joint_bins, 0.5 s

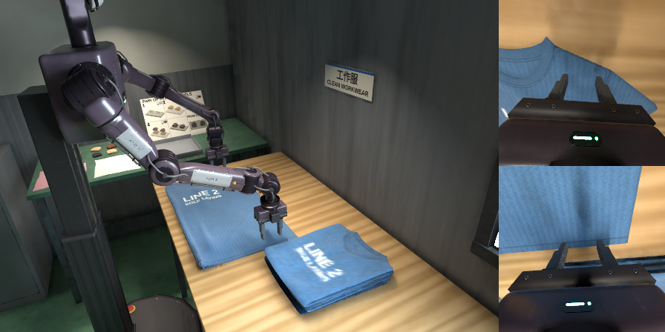R joints 27 -4 0 46 10 -72 75, 564 -199 48, 0 0 -100, 99 13 0, 56. L joints 48 46 -81 53 -54 -9 9, 475 405 48, 0 -1 -100, 99 13 0, 52. Torso joints 945. Base. Camera 271 -1204 842, 20 88 -44, 97 -25 -6

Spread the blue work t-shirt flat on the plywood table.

133 128 129 120 127 131 129 121 130 123 127 120 127 130 126 120 128 128 128 128
